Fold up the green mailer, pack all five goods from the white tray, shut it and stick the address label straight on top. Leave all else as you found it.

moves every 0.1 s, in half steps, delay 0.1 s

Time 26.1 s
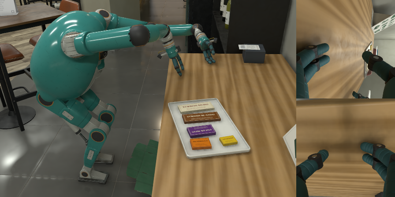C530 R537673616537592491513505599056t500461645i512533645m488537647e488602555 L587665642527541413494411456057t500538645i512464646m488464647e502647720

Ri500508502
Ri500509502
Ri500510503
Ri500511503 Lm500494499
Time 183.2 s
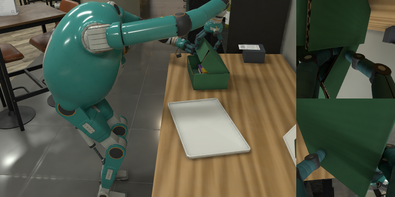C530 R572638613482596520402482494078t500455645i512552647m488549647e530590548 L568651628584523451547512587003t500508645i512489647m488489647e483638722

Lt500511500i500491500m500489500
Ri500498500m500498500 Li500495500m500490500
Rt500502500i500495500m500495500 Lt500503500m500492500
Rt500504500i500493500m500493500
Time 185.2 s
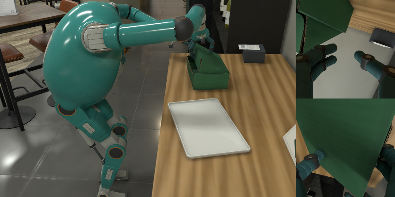C530 R564647612520595522403522494075t500454645i512548647m488545646e530588529 L562644651582526449541534585031t500524646i512477647m488476646e466619736

L598490541454458547500t500503500
L606494523454458547500t500504500i500495500m500495500
L609498509455458549500i500497500
L610498505454458550500t500505500i500496500m500495500
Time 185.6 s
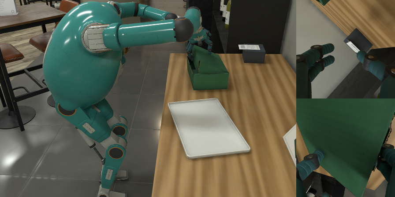C530 R563648612523595523403525494076t500454645i512548647m488546646e529589527 L584643660584541464498568573039t500529646i512472647m488472647e480616732

L609500503454458550500m500497500
L606500503455458549500t500505500i500495500m500496500
L598500503458460543500
L589502503463464539500
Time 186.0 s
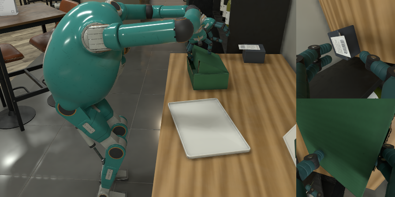C530 R563648612523595523403525494076t500454645i512548647m488546646e529589527 L607643662575560472452579539049t500533646i512468647m488468647e501618717

L561502502474476528500i500499500
L525500500
hold
L500502503501498499500
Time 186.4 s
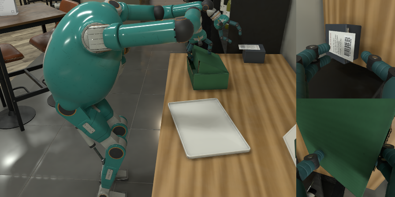C530 R563648612523595523403525494076t500454645i512549647m488546646e529589527 L621643662567569472432572514053t500535646i512466647m488466646e513616703

hold
hold
R494504500500506503500 L499500501
R490504501498510507500t500503500i500499500m500499500
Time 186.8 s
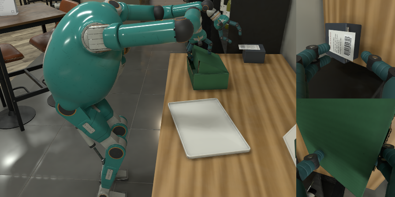C530 R563648612523595523403525494076t500454645i512549647m488546646e529589527 L621643662567569473432572514053t500536646i512466647m488466646e513616704

R487504501497510514500t500499500i500501500m500501500
R489502500495506521500
R490502498495504527500t500501500i500502500m500502500
R490502498495502530500
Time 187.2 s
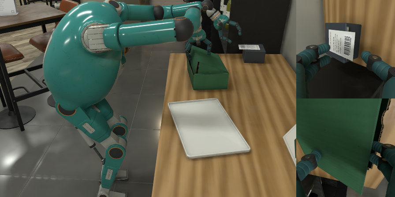C530 R561648613516596521401517499084t500448645i512550647m488548646e530589529 L620643662567569473432572514053t500536646i512466647m488466646e513616704

R487506498495502530500t500501500i500504500m500503500
R484510498497500528500t500499501m500504500
R483518497498500530500t500498501m500505500
R486524497500500528500
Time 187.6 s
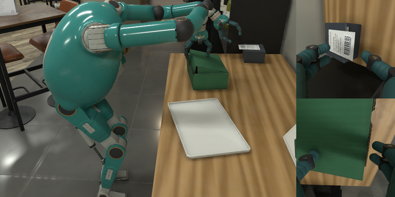C530 R559649612498598518400498500091t500444645i512553647m488551647e530591534 L620643663567569473432572514053t500536646i512466647m488466646e513616704

R492520497500500520500
Rt500504501
Rt500505501
Rt500506501
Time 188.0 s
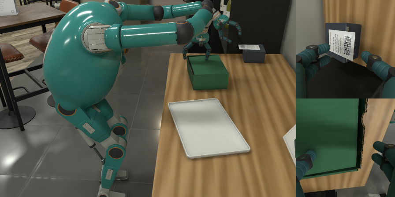C530 R557651612486597518401486500096t500440645i512554647m488554647e531594535 L620643662567569473432572514053t500536646i512466647m488466646e513616704

Rt500507501
Rt500508501
R499502496t500506501i500499500m500499500e499494499 L501504499500500497500t500496500i500505500m500504500
R503474480499500501500t500508501i500497500m500497500 L504524501496500482500i500503500m500503500
R511442462497500497500t500510501i500493501m500493501 L504546504493500465500t500490498i500508499m500508499e460552530
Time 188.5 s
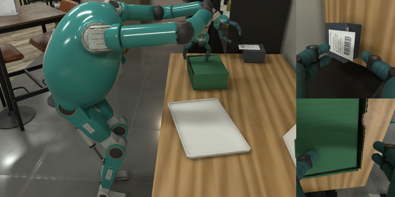C530 R557651612486597518401486500094t500442645i512554647m488554647e531593535 L620643662568568473432572514052t500535646i512466647m488467647e513617704

R521428441496500490500t500516500i500487501m500487501 L503556506492500455500t500495500i500505500m500505500e453566529
R527438421495500486500t500517499i500486500m500486500 L506554503491500456500t500495500i500505500m500505500
R530446410495500486500t500498499i500497499m500497499 L514544497493500467500t500496500i500505500m500504500
R533446410495500486500t500496499i500498499m500498499 L524526493496500479500t500496500i500505500m500504500
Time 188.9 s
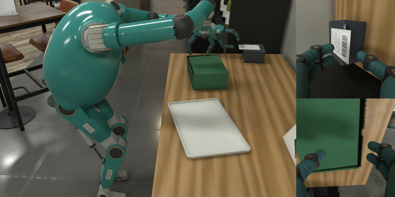C530 R561638599493599515400493500066t500459646i512543647m488543647e529585526 L622653663584545470456589509038t500527645i512473647m488473646e504630709

R530446410495502483500 L533514493499500487500t500496500i500504500m500504500
R527452416493502484500t500501500m500499500e473470443 L534508495499500493500t500496499i500503499
R516468448496500490500t500503500i500498500m500498500e483474471 L521502496t500498500i500503500
Rt500507500i500495500m500495500 Lt500491500i500510500m500510500
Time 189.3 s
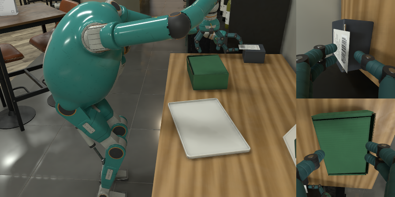C530 R568627580506599511400506501069t500455645i512541646m488541646e523579512 L628657662588534469466594507028t500523645i512478646m488478646e506634704

Rt500502500i500499500m500499500 Lt500495499i500504499m500504499
Ri500501500m500501500 Lt500486495i500511496m500511496
Rm500503500 Lt500497500i500504500m500504500
Lt500500502i500501502m500501502
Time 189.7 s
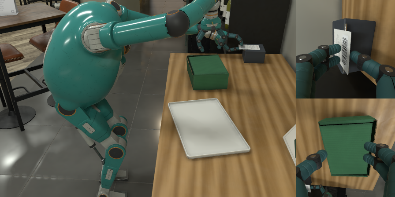C530 R568626578507599511400507501063t500459645i512539646m488539646e523578511 L629657662589534469466594507013t500514643i512485645m488485645e507633703

Lt500502503i500500502m500500502
Lt500498500i500502500m500502500
Lt500488495i500509496m500509496
Lt500498500i500502500m500502500
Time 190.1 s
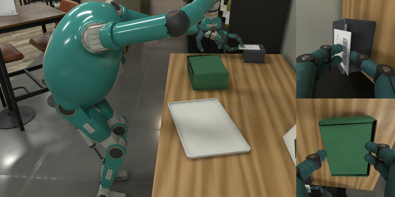C530 R568626578507599511400507501065t500458645i512540646m488541646e523578511 L629657662589534469466594507009t500513645i512488646m488487646e507633703

Lt500494498i500505499m500505499
Lt500501501i500500501m500500501
Lt500492496i500507497m500507497
Lt500485492i500513494m500512494
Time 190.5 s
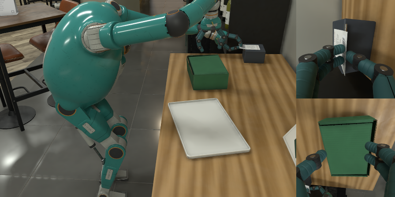C530 R568626578507599511400507501065t500458645i512541646m488541646e523578511 L629657662589534469466594507000t500508643i512491646m488491645e507633703

Lt500483490i500514493m500513493
L500498500t500483491i500514493m500514494
L494480500499500493500
L490460501497500486500
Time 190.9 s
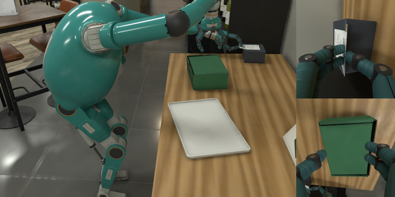C530 R568626578507599511400507501065t500458645i512541646m488541646e523578511 L629656662589534469466594507000t500505642i512493645m488492644e507633703

L490450496497500486500i500515494
L495446486497500491500m500514494
L499448479497500494500
L502446479499500493500i500514493
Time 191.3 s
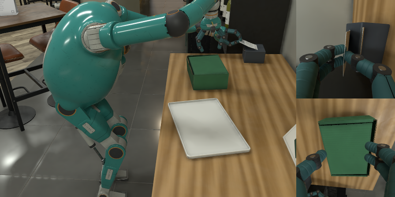C530 R568626578507599511400507501065t500458645i512541646m488541646e523578511 L628647661591526468474596505000t500505642i512493645m488492645e505635705

L500448480499500493500
L499452482499500493500
L499472487
hold
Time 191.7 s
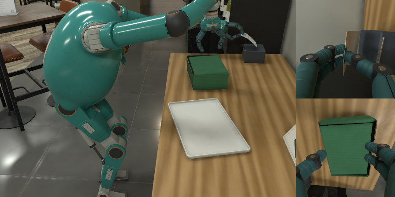C530 R568626578507599511400507501065t500458645i512541646m488541646e523578511 L628635656592521468479598504000t500505642i512494645m488493645e506635703

L500500500
hold
hold
L500500500
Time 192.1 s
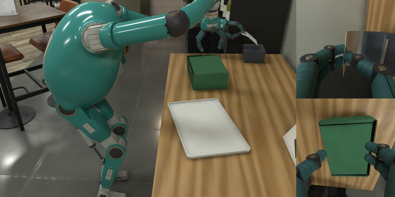C530 R568626578507599511400507501065t500458645i512541646m488541646e523578511 L628634656592521468480598504000t500505642i512494645m488493645e506635703

hold
R500498500
hold
hold
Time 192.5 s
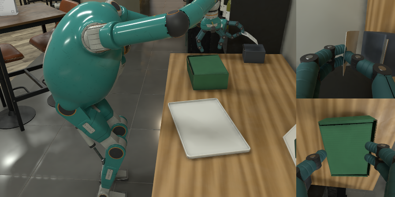C530 R568626578507599511400507501065t500458645i512541646m488541646e523578511 L628634656592521468480598504000t500505642i512494645m488493645e506635703

hold
R504502499m500499500 L462502467500498500500
R507504496t500501500i500499500 L425502437501494501500
R509504494500500497500 L408500428500492500500
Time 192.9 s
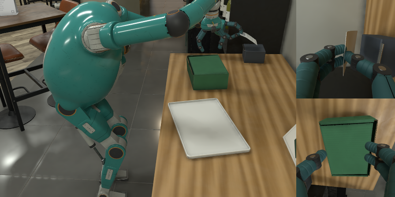C530 R569626578507599511400507501065t500458645i512541646m488541646e523578511 L622635651593521469479598504000t500505642i512494645m488493645e505637703

R510504493 L409494429499490499500
R510504493500500497500t500504500i500497500m500497500 L409496429500490500500
R510504493t500502500i500498500m500498500 L408498428500492500500e478550463
R509504494500500497500t500503500i500497500m500497500 L406498426500492500500e479546459
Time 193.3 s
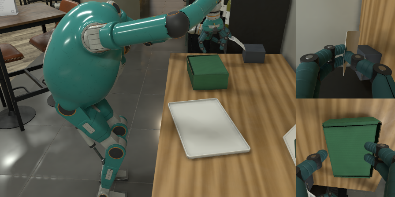C530 R571626577509599511400509501061t500460645i512539646m488539646e523578511 L602634636595521475479598503000t500505642i512494645m488493645e498652696

R510504496t500501500i500499500m500499500 L408498425500492500500e484544449
R510504496500500497500t500500501 L409496426500492500500
R511506495t500501500i500499500m500499500 L409498426500492500500
R510504493500500497500t500501500 L409498426500492500500
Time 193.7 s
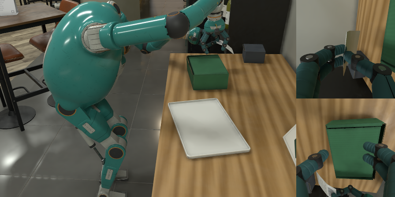C530 R573627576511599511401511501059t500461646i512538646m488538646e523579510 L583633621596521480479598501000t500505642i512494645m488493645e494662686

R509504494 L409498426500492500500
R509502494500500497500m500499500 L421500427500494500500t500486492i500515492m500515492e494520425
R510504496 L438502424501494501500e500510425
R511504495500502497500t500504500i500497500m500497500 L464504423501496504500e507502424
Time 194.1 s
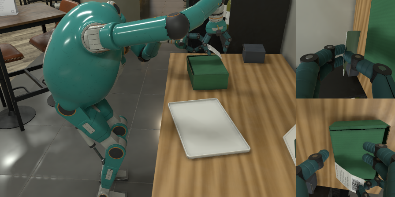C530 R575628574512599511401512501057t500462646i512537646m488537646e523580510 L565633605597521486479598500000t500505642i512494645m488493645e491668670

R509504494t500501500i500500501m500499500 L488506428500500506500e511494431
R504502496499500499500i500499500 L499506453
hold
hold
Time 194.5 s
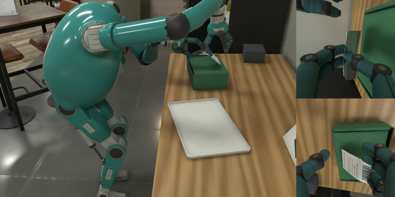C530 R577629573514599510401514501055t500464646i512536647m488536647e523580510 L562634593596524487476597500000t500505642i512494645m488493645e493668657

hold
L506510506496500507500
L510518510491498511500
L507524507494498514500
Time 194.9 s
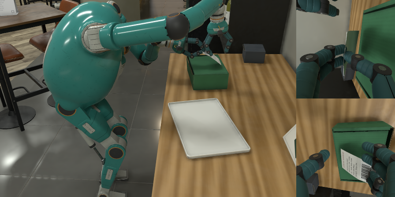C530 R577629573514599510401514501054t500464646i512535647m488536647e523580510 L563636594595526486473596498000t500505642i512494645m488493645e492668657

R503504503t500504500i500496500m500496500 L501524501497500517500
R511518520497500494500t500505500i500495500m500495500 L494524500498502516500
R519534540493500490500t500509500i500491500m500491500 L492524500500502514500
R523540550490502487500t500503500i500498500m500498500 L490524501501500518500
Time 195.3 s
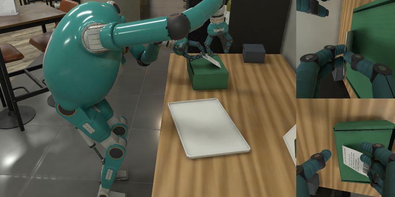C530 R578631576516598509401516501047t500467646i512532647m488532647e523580511 L562641595592537485462593496000t500505642i512494645m488493645e491669656

R523542550490502487500t500509498i500493499m500493499 L490522501500500525500e504494485
R523540547490500487500t500507500i500494500m500494500 L489520500498502527500e507492482
R522542548492500489500i500495500 L489520500500502525500
R512550553494500491500t500508498i500493499m500493499 L494514500500500517500
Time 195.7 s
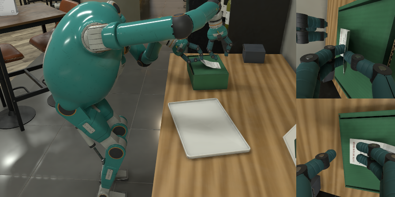C530 R584640587525597502403525500032t500476645i512525646m488525646e528583522 L560647595584552484447585496000t500505642i512494645m488493645e491669653

R502556554t500502500i500498500m500498500 L499504499
R497546534t500503500i500496500m500496500 L499502499501500501500
R498530513i500497501m500497501
R500514500i500496501m500496501
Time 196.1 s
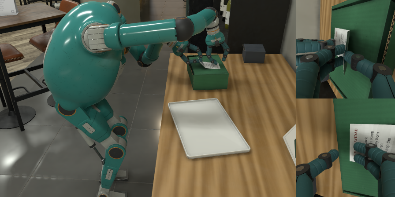C530 R584650596527596500404527500023t500480645i512521646m488521646e530589532 L559648595581556484443582496000t500505642i512494645m488493645e491669651

Rt500508497i500494498m500494498
Rt500500501i500499500m500499500
Rt500499501
hold
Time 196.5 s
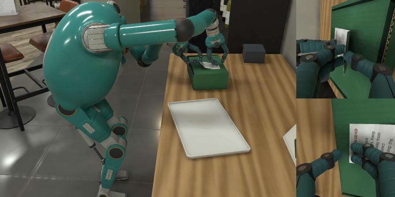C530 R584652596527596500404527500015t500484644i512517646m488517646e530590532 L559648595581556484443582496000t500505642i512494645m488493645e491668651

hold
R500504500e499496499
R500508500e499496499 Lt500490495i500511494m500511495
L499498501t500496498i500504498m500504498
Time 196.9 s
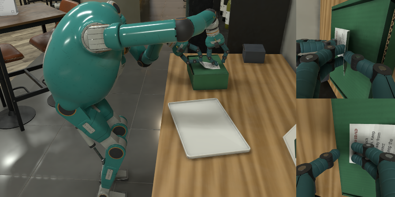C530 R584652596527596500404527500018t500482645i512517646m488517646e530590532 L559648595581556484443582496000t500505643i512494645m488493645e491668651

Lt500501500i500499500m500499500
Lt500502500i500498500m500498500
Rm500502501 L499498501t500500499i500500499m500500499
L489498500t500501500i500499500m500499500
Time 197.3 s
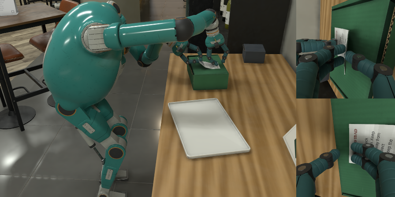C530 R584652596527596501404527500017t500482645i512517646m488516646e530589532 L559648595581556485443582496000t500507643i512492645m488491645e491668651

L477498500t500507501i500493501m500494501
Ri500502501 L470494498t500509501i500492501m500493501
Rm500503502 L467492498499500501500t500510501i500493501
L469494500500500503500t500509502i500496501m500496501
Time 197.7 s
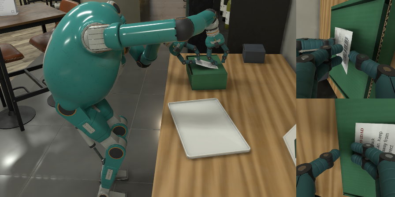C530 R584652596527596501404527500017t500482645i512517646m488517646e530589532 L554647595581556484443582496012t500515644i512486646m488486646e490669650

L475498500t500507502
L486498500500500503500
Li500499500
Ri500502501m500504502
